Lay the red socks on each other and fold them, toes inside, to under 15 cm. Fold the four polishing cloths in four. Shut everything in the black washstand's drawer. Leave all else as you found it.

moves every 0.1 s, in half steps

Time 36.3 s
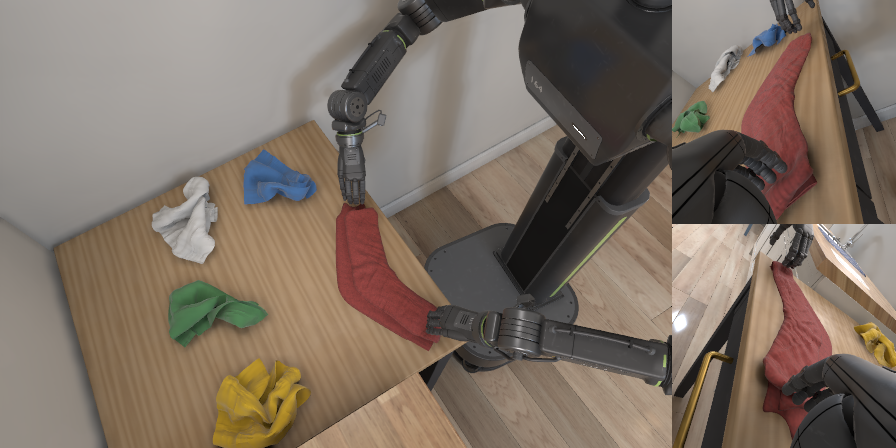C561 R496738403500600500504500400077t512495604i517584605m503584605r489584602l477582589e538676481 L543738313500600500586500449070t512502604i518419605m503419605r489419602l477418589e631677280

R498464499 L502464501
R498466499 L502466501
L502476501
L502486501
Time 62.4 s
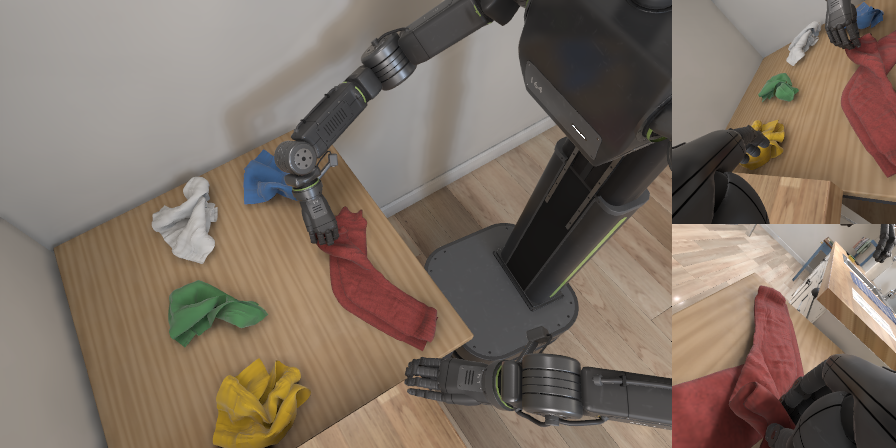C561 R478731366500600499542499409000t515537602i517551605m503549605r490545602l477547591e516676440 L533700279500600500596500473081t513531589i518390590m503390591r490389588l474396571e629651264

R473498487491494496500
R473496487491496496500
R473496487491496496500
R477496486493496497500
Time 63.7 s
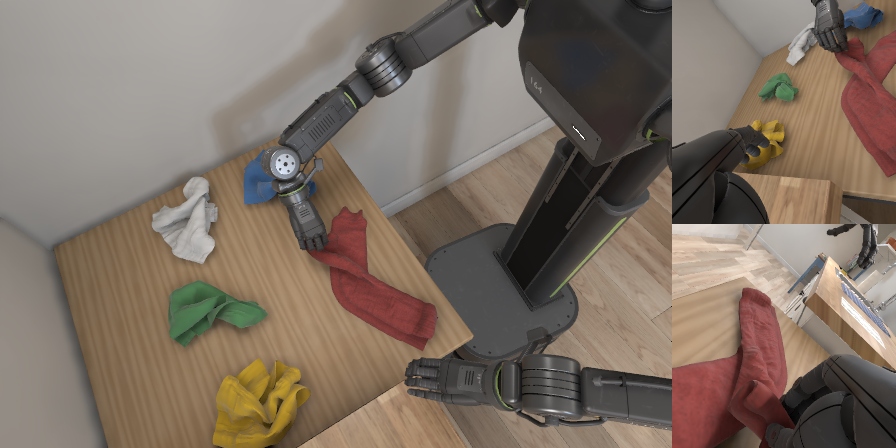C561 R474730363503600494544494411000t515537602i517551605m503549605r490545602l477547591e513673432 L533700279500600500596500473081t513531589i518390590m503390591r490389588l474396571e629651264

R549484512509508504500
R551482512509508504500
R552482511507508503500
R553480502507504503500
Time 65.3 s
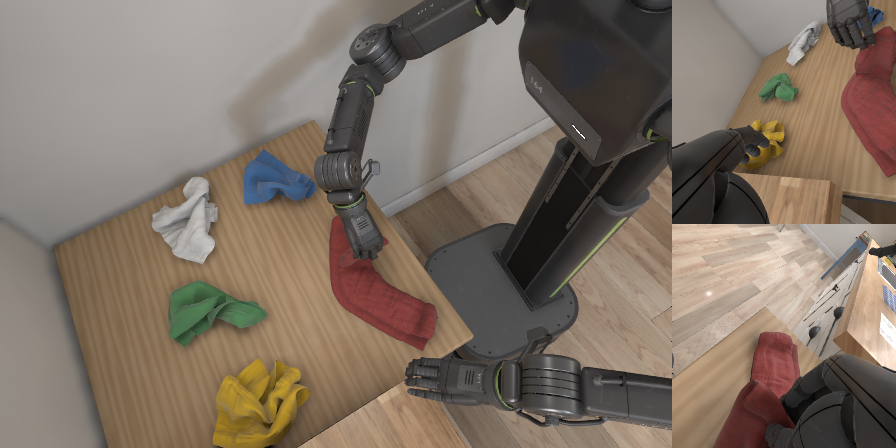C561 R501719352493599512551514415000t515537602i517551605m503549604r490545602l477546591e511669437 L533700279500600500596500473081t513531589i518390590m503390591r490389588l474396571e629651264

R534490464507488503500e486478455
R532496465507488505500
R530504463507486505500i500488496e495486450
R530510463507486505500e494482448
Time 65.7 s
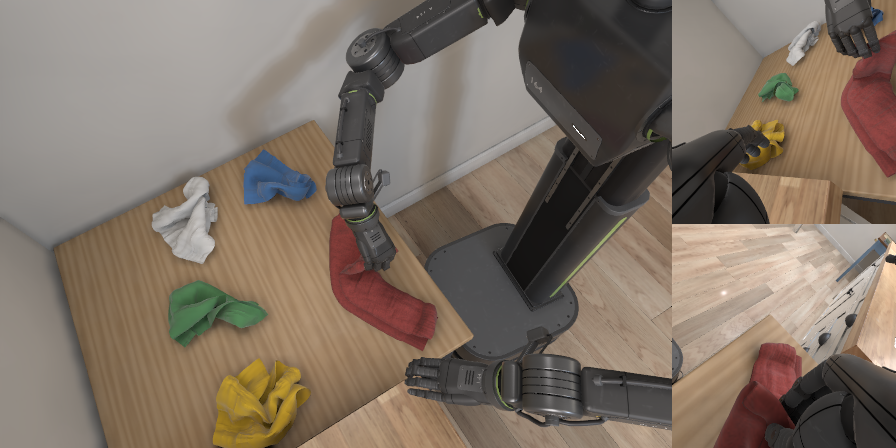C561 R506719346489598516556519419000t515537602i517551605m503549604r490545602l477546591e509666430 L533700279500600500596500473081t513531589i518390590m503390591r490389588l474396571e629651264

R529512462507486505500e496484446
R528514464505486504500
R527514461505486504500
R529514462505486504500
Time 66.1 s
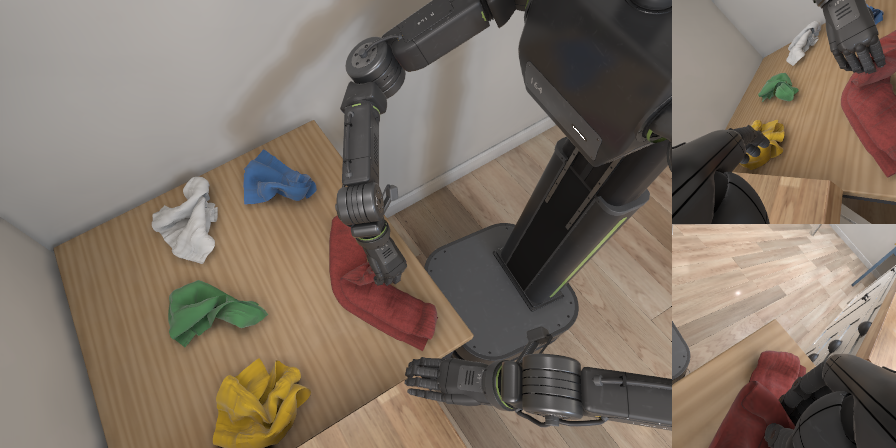C561 R510721340486597518561523424000t515537602i517551605m503549604r490545602l477546591e509664422 L533700279500600500596500473081t513531589i518390590m503390591r490389588l474396571e629652264

R529514462506486507500e508490443
R528520464506486507500e507484440
R526526463506486507500e513486438
R526530463506486507500
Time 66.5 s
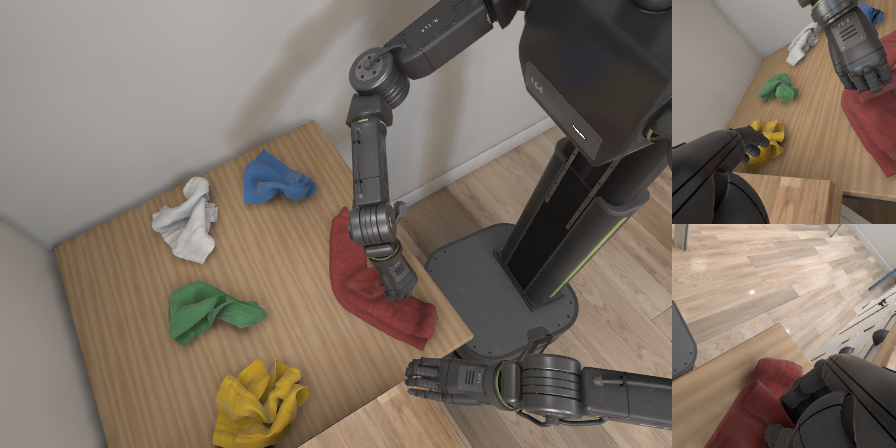C561 R514725333481596520566528430000t515537602i517551605m503549604r490545602l477546591e510663413 L533700279500600500596500473081t513531589i518390590m503390591r490389588l474396571e629651264

R526532463508484508500
R525532465507484509500
R525534465507486509500
R522536468505488509500
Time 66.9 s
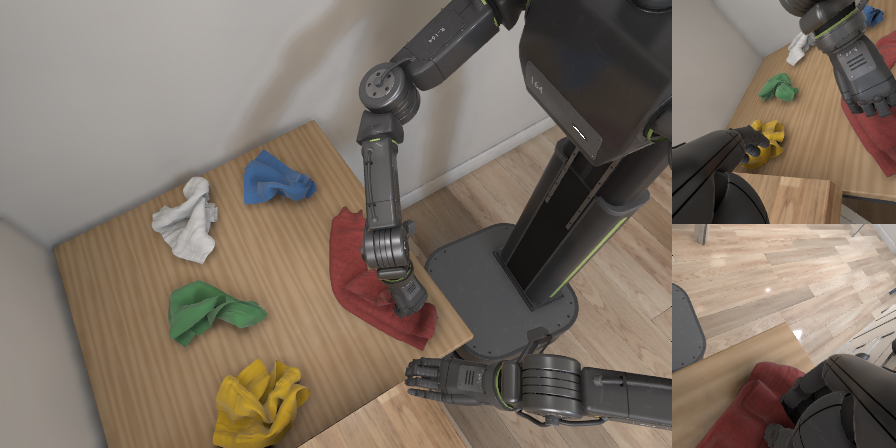C561 R518730327475594522570533437000t515537602i517551605m503549604r490545602l477546591e515663403 L533700279500600500596500473081t513531589i518390590m503390591r490389588l474396571e629651264

R520538473504490506500
R516540476504492506500
R515538480502494505500
R511526485
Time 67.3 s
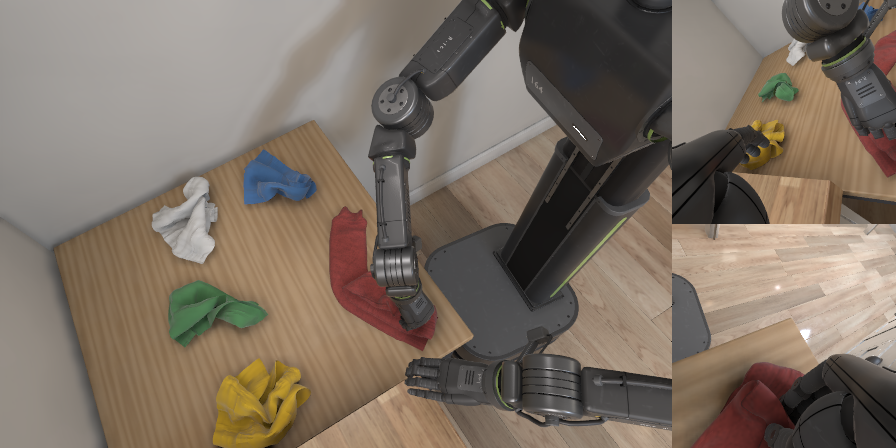C561 R520737323472593524572537441000t515537602i517551605m503549604r490545602l477546591e520665396 L533700279500600500596500473081t513531589i518390590m503390591r490389588l474396571e629651264

R507514494501498503500
hold
hold
hold
hold
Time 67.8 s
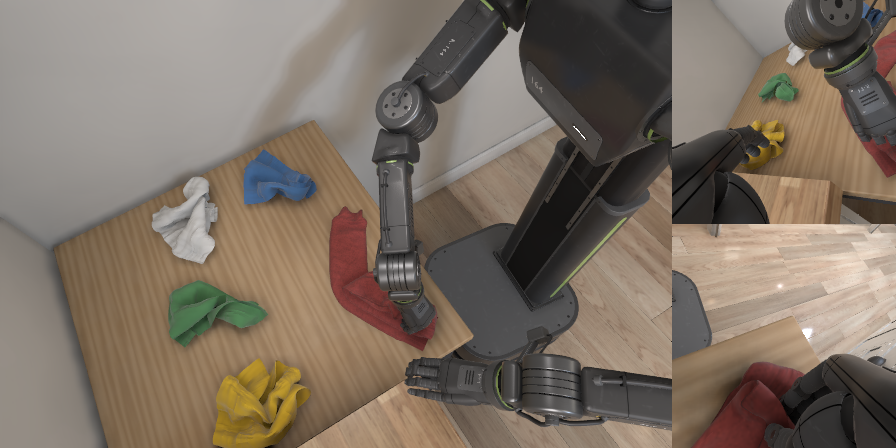C561 R520738322471593524572538442000t515537602i517551605m503549604r490545602l477546591e522666394 L533700279500600500596500473081t513531589i518390590m503390591r490389588l474396571e629651264

R505502498
R509506493
R513510490
R513512490
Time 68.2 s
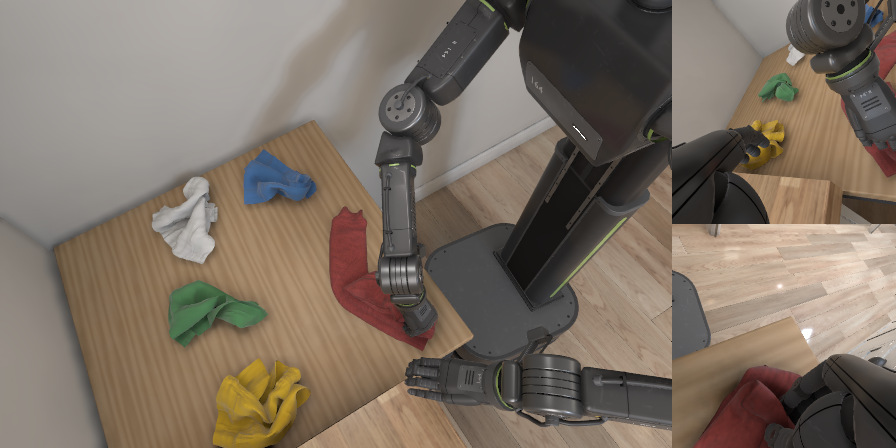C561 R522739321471593524572538442000t515537602i517551605m503549604r490545602l477546591e523666392 L533700279500600500596500473081t513531589i518390590m503390591r490389588l474396571e629651264

R509508493t500511495
Ri500489497m500496499
R504500500t499506497i500492497m500497499r500501500l500502500
Rt498497501i500498499m500501500r500505501l500506500
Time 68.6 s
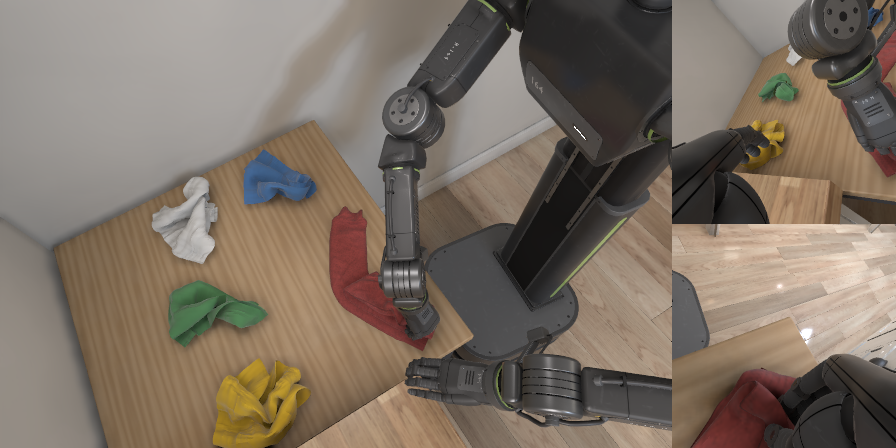C561 R523740320471593524572538442001t515536602i518550605m503549605r490546602l477547591e525667391 L533700279500600500596500473081t513531589i518390590m503390591r490389588l474396571e629651264

R504498502t497490502i500502499m500504500r500508500l500506500
Rt497489503i500503500m500505501r500507500l500507500
Rt498490502
R502498501i500503501r500503500l500504500
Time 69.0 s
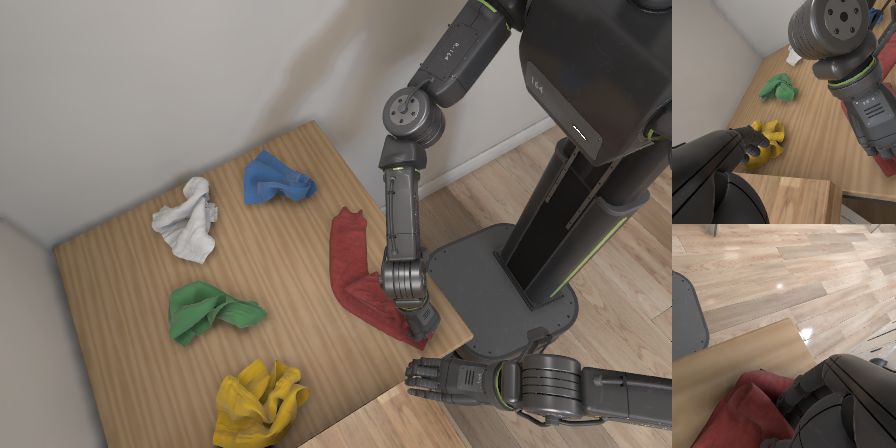C561 R523740320471593524572538442015t512525605i518553605m503554605r490553602l477555591e525667391 L533700279500600500596500473081t513531589i518390590m503390591r490389588l474396571e629651264

Rt500496500i500503500m500502500r500503500l500504500
R502498501t500498500
hold
Rt500499500i500502500m500502500r500502500l500502500
R503498503t500498500i500503500m500503500r500503500l500502500
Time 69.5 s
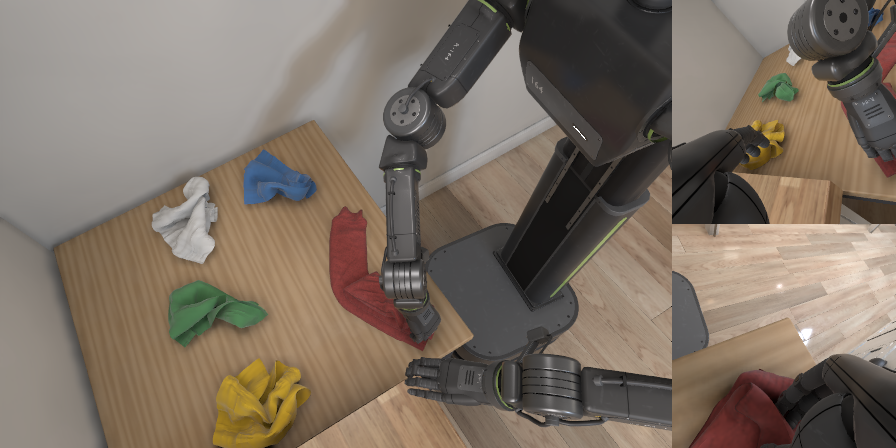C561 R523740319471593524572538442020t512523605i518556605m503555605r490556602l477558591e525667390 L533700279500600500596500473081t513531589i518390590m503390591r490389588l474396571e629651264

R504498502
hold
Rt500498500i500502500m500502500r500502500l500502500
Rt500497500i500502500m500503500r500503500l500503500
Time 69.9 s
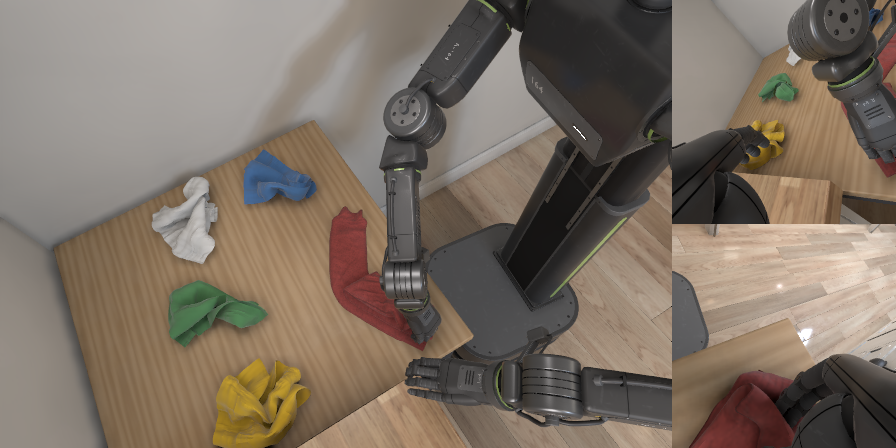C561 R523740319471593524572538442025t512521605i518559605m503559605r490559602l477560591e525667390 L533700279500600500596500473081t513531589i518390590m503390591r490389588l474396571e629651264

R504498502i500502500r500502500
hold
R503494503498500499500t501498500i500502500m500502500r500501500l500502500
R500476504495504496500m500501500
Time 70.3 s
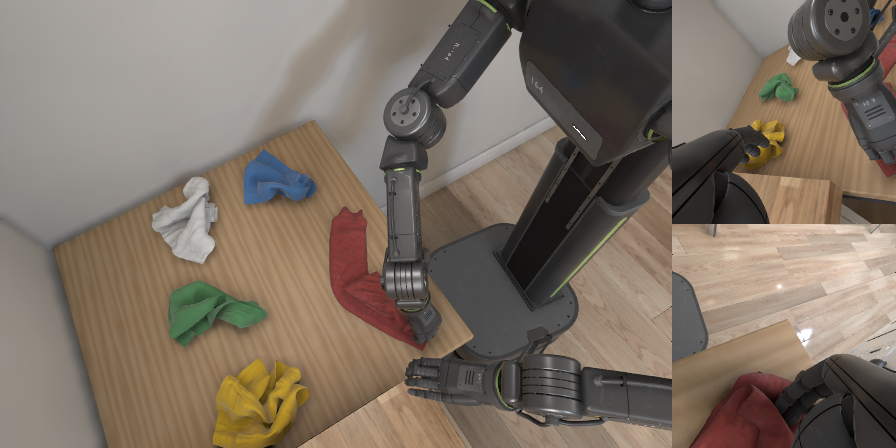C561 R524740319471593523572537442030t512518605i518561605m503561605r490561602l477563591e525667390 L533700279500600500596500473081t513531589i518390590m503390591r490389588l474396571e629651264

R496454505491508490500t500498500i500502500m500502500r500502500l500502500
R492438508486510486500t500498500
R492432508487510484500
R495448507490508487500
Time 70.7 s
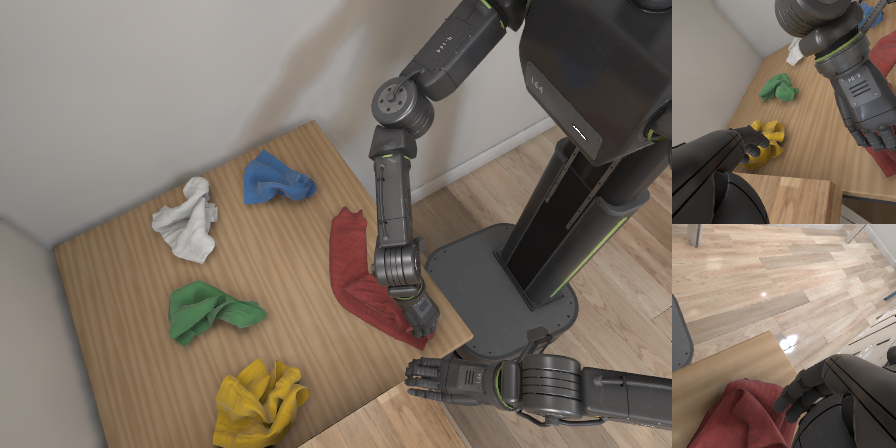C561 R523731320479596519571528436034t513516605i518562605m503563605r490563602l476564591e520665396 L533700280500600500596500473081t513531589i518390590m503390591r490389588l474396571e629651264

hold
hold
hold
hold
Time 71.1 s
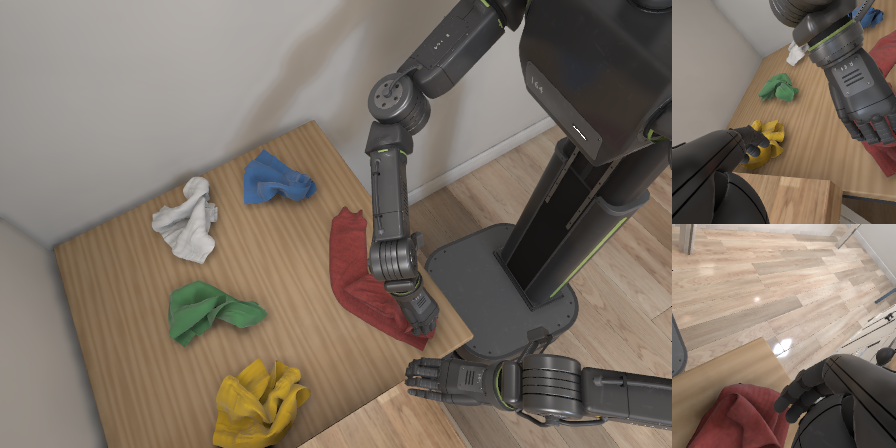C561 R523729320481597518571526435034t513516605i518562605m503563605r490563602l476564591e519665397 L534700279500600500596500473081t513531589i518390590m503390591r490389588l474396571e629651264

hold
R487494531496510498500e477498536
R471490559493520495500
R459486583490528494500
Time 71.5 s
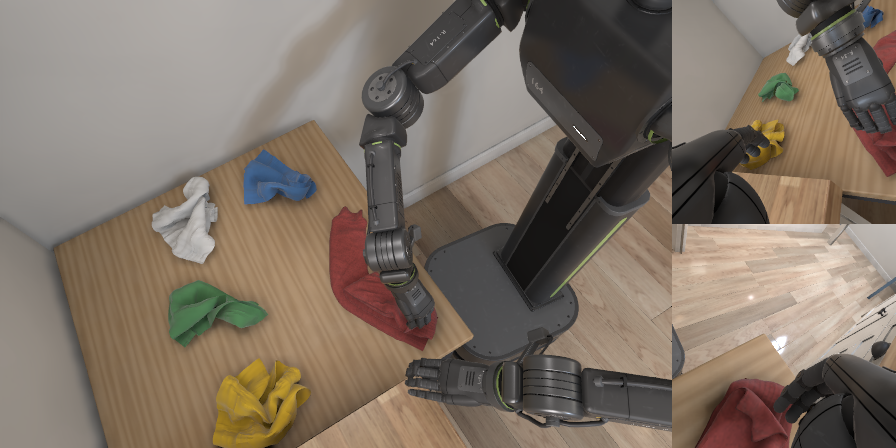C561 R520728324483597517567524430034t513516605i518563605m503563605r490563602l476564591e516665402 L534700279500600500596500473081t513531589i518390590m503390591r490389588l474396571e629652264

R456482592489530491500
R455482594489530491500
R455482594489532491500
R455484594489532491500
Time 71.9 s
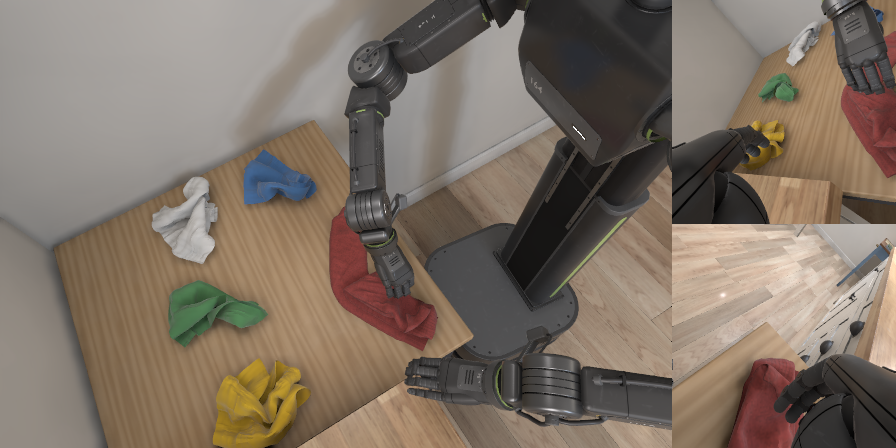C561 R514725337490599513557517419034t513516605i518563605m503563605r490563602l476564591e510666421 L533700280500600500596500473081t513531589i518390590m503390591r490389588l474396571e629652264

R455486594489532491500
R454498602490532494500e497496618
R451512609492534494500e507496620
R449522618491536496500e515496621
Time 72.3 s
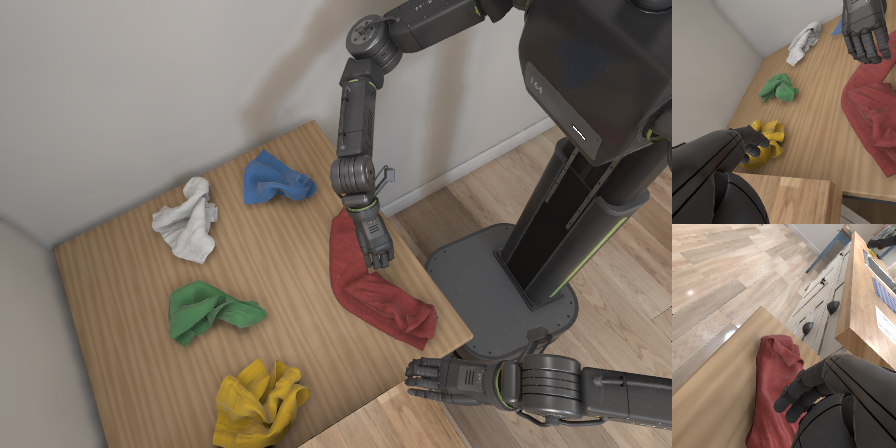C561 R505725354496600508540509409034t513516605i518563605m503563605r490563602l476564591e509666440 L533700279500600500596500473081t513531589i518390590m503390591r490389588l474396571e629652264

R450528620491536496500e523496618
R450530622491536496500
R450530622491536496500
R450530622492536499500
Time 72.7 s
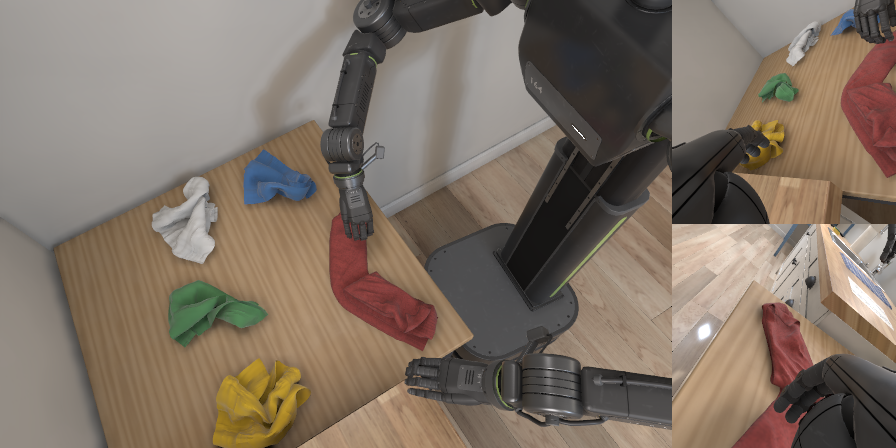C561 R497730373499600503521503402034t513516605i518563605m503563605r490563602l476564591e513665459 L533700280500600500596500473081t513531589i518390590m503390591r490389588l474396571e629652264

R450528616492534499500
R465522585494524500500
hold
R492504520500506500500
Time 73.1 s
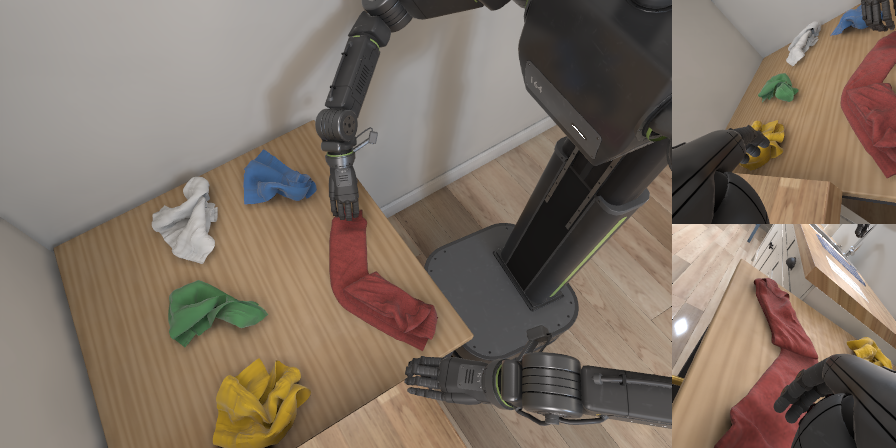C561 R492733385500600500508500400034t513516605i518563605m503563605r490563602l476564591e518664470 L533700280500600500596500473081t513531589i518390590m503390591r490389588l474396571e629652264

hold
hold
hold
R503510497t500501500i500499500m500498500r500499500l500499500
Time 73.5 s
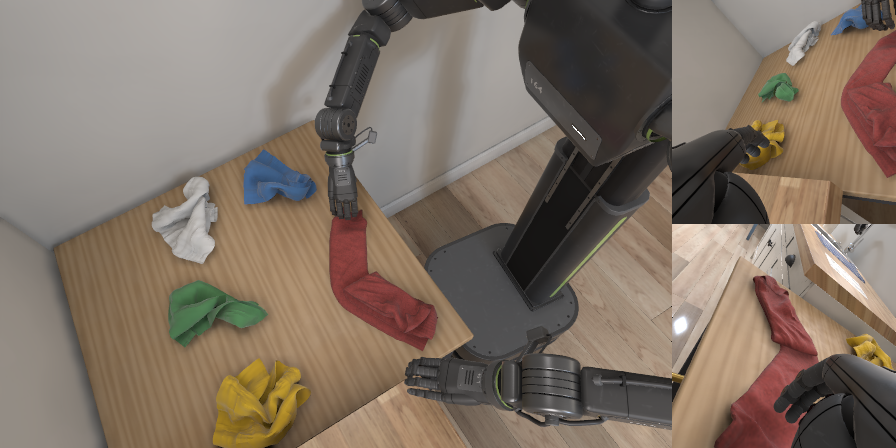C561 R491733386500600500507500400034t513516605i518562605m503563605r490563602l476564591e518664471 L533700280500600500596500473081t513531589i518390590m503390591r490389588l474396571e629652264

R503520493t500506499i500498500r500497500l500497500
R503530488500498500500t500503500m500498500r500498500
R503532486t500504500r500497500l500497500
R503534486t501509498i500495499m500497499r500498500
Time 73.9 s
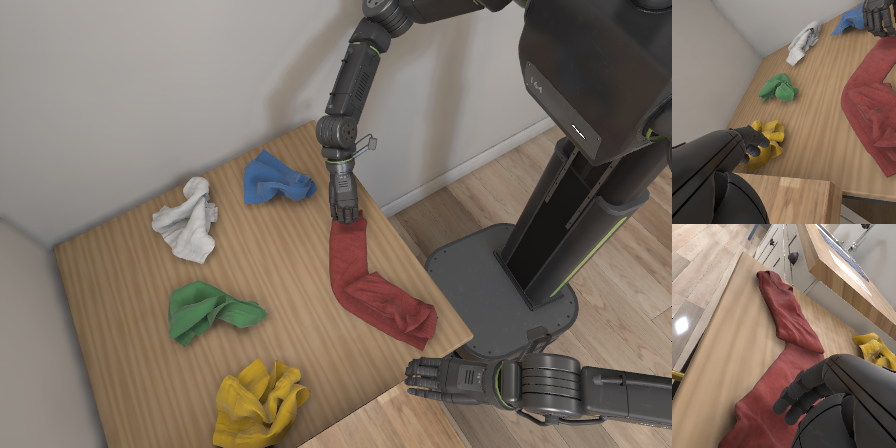C561 R492738384500600500508500400028t513520604i518561605m503561605r490560602l476561591e518666468 L533700280500600500596500473081t513531589i518390590m503390591r490389588l474396571e629652264

R503532488499498502500t500501500i499500500m500499500
R501530492t500507498i500496499m500497499
R502526496t499496501i500500501m500499500
R502524501t500502500i500499500
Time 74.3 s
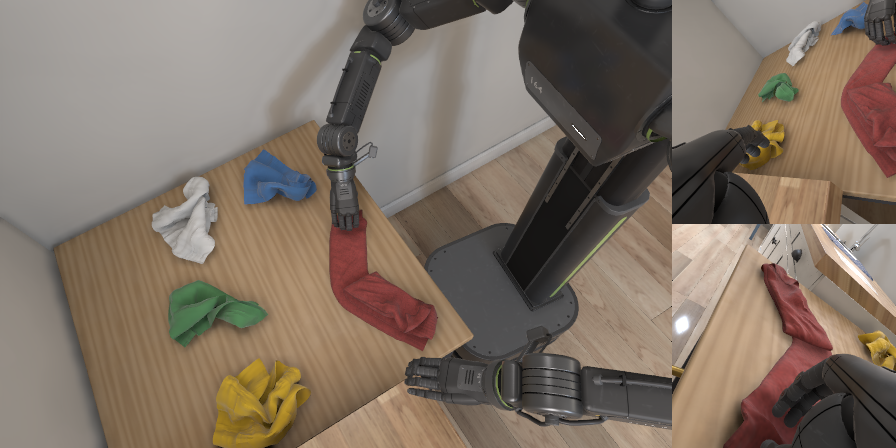C561 R492743382500600500509500400021t513524604i518558605m503558605r490559602l476561591e519669466 L533700280500600500596500473081t513531589i518390590m503390591r490389588l474396571e629652264

R502520501t500495501
R502514501
hold
Ri500501501
Rt500500501i500500501m500499501r500498500l501498500
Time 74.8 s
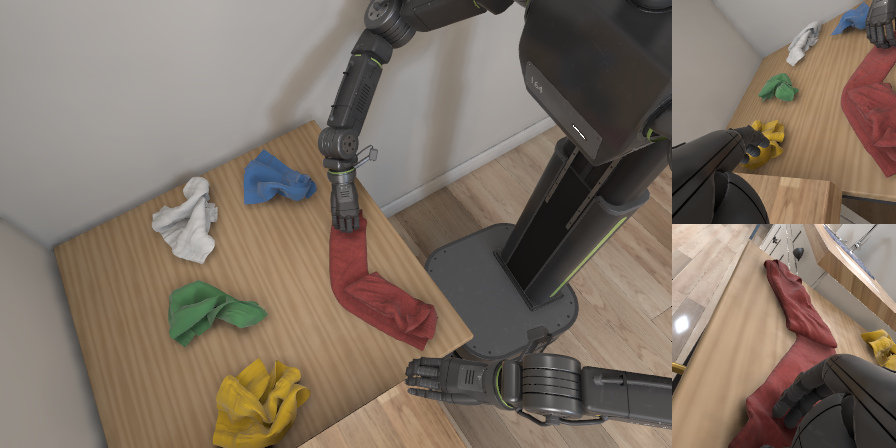C561 R492745382499600500509500400023t513521604i517557605m503558605r490559602l476561591e519670465 L534700280500600500596500473081t513531589i518390590m503390591r490389588l474396571e629652264

Rt500504499r500495500l501495500
Rt501513497i500496499m500497499r500494500l500494500
Rt502519494i500492497m500495498r500495500l500495500
hold
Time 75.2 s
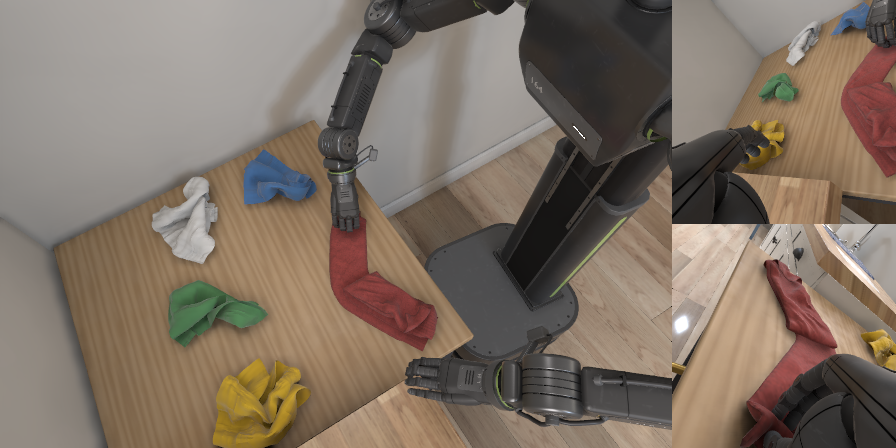C561 R492745382499600500509500400005t514535601i517552603m503554604r490553602l477555592e519670464 L533700280500600500596500473081t513531589i518390590m503390591r490389588l474396571e629652264

R502502501t501511496i500493498m500496499r500498500l500498500
Rr500498500l500498500
Rt500506498i500495499m500498500l500498500
R502500501t500507498i500495499m500498500r500498500l500498500
R501500498i500494499m500497500r500498500l500498500
Rt500508497i499493499r500498500l500498500
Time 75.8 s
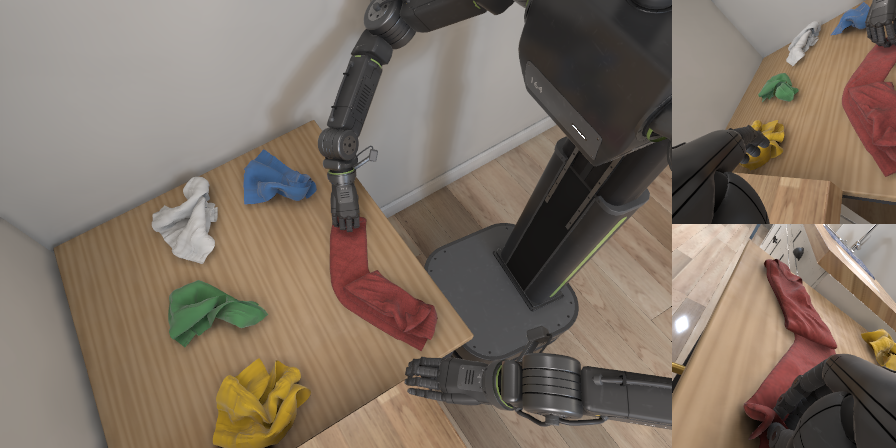C561 R492745382499600500509500400000t514538601i518550604m503550604r490549602l477551591e519670464 L533700280500600500596500473081t513531589i518390590m503390591r490389588l474396571e629652264

Rm500497499r500498500l500498500
Rt501510496i499492498m500497500r500498500l500498500
R501502498m500497500r500498500l500498500
Ri500492497m501497499r500498500
Rt501512495i500491497m501496499r500498500l500498500
R501502498
Rm500497499
R503502499m500497499r500499500
Ri500490497
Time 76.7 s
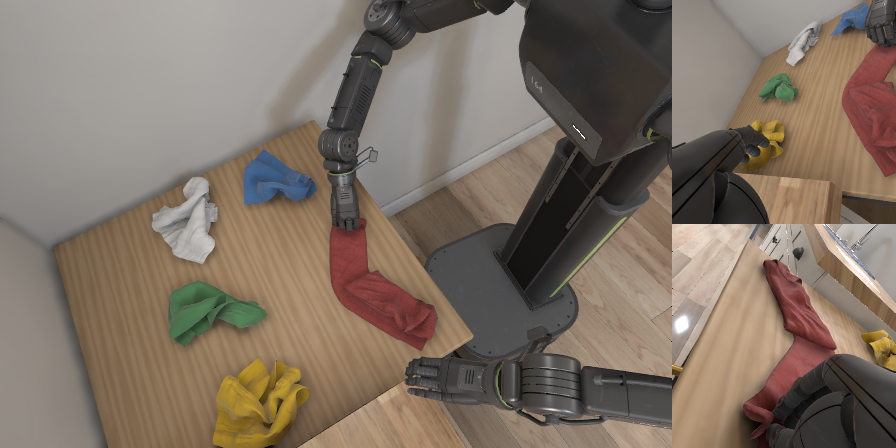C561 R492745381499600500509500400000t514537602i518549605m504547604r490545602l476547591e519670464 L533700280500600500596500473081t513531589i518390590m503390591r490389588l474396571e629652264

hold
R502502501l500499500
Rt501513494m500496498r500499500
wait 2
R503490497500498500500m500497499
R504480495500496500500
R504468491500494500500i499490496
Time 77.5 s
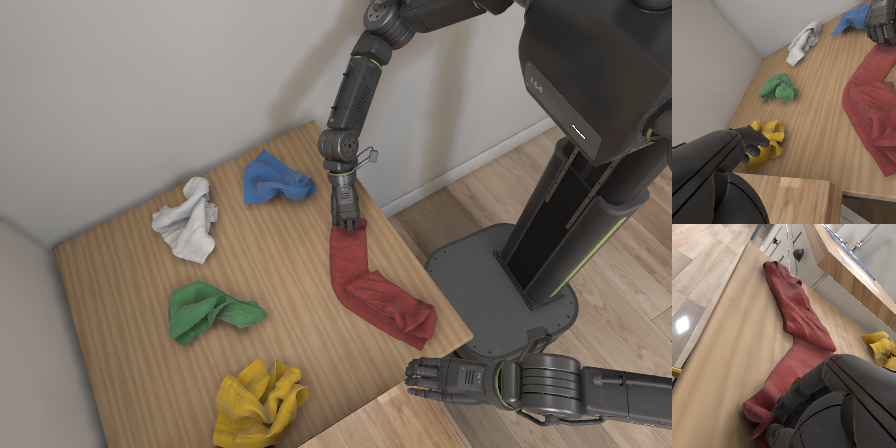C561 R492744381500600500510500400000t514538602i518549605m504547604r490544602l476546591e518670464 L533700280500600500596500473081t513531589i518390590m503390591r490389588l474396571e629652264

R505462489500494500500m500496499e486482497
R506460485500492500500
R507460483503492499500l501499500
R508458480503490499500t501513494i499489496r500499500
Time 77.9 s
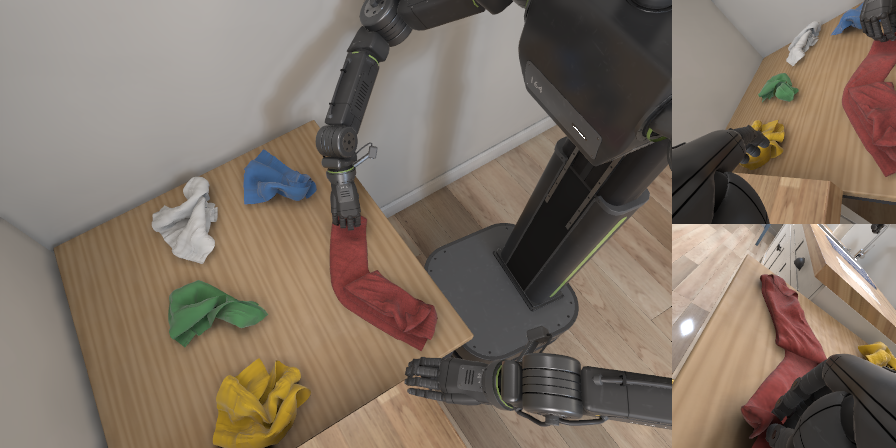C561 R492738378500600500514500401000t514537602i518549605m503546605r490544602l476546591e516667463 L533700280500600500596500473081t513531589i518390590m503390591r490389588l474396571e629651264

R509458478504490500500
R507458477504488502500
R510460476504488502500t501514494
R512460470504486502500
